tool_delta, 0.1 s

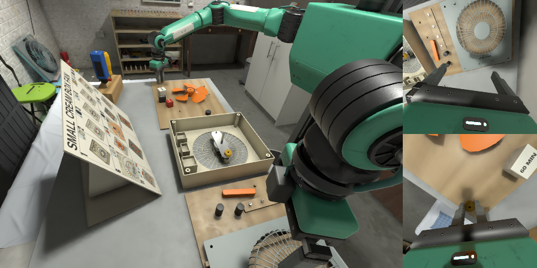R -191 481 964, 0 100 0, -37 0 -93, 24. L 147 286 124, 1 100 -1, -14 -1 -99, 110. Base. Camera 1302, 5 66 75, 100 -8 0

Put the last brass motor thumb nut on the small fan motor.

R500501486500500500476 L500500500 B500500500
